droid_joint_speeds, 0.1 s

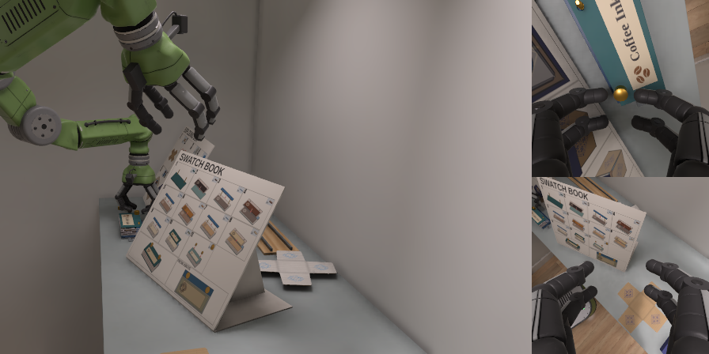R joints 19 -14 96 39 90 -136 82, 553 -199 400, 33 52 -79, 84 -54 0, 63, tips 18 -40 147, 18 40 147, -18 40 147, -18 -40 147. L joints 45 4 23 64 36 -110 -21, 385 498 34, 0 0 -100, -98 21 0, 28, tips 18 22 131, 18 -22 131, -18 -21 131, -18 22 131. Torso joints 834. Base. Camera 604 -985 496, 10 97 -22, 99 -9 6

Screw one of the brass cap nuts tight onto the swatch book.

[0.00, 0.00, 0.00, 0.00, 0.00, 0.00, 0.00, 0.49, 0.000, 0.000, 0.000, 0.000, 0.000, 0.000, 0.000, 0.000, 0.000, 0.000, 0.000, 0.000, 0.02, -0.25, 0.23, 0.00, -0.08, 0.10, 2.06, 0.79, 0.000, 0.000, 0.000, 0.000, 0.000, 0.000, 0.000, 0.000, 0.000, 0.000, 0.000, 0.000, 0.000, 0.000, 0.000, 0.00]
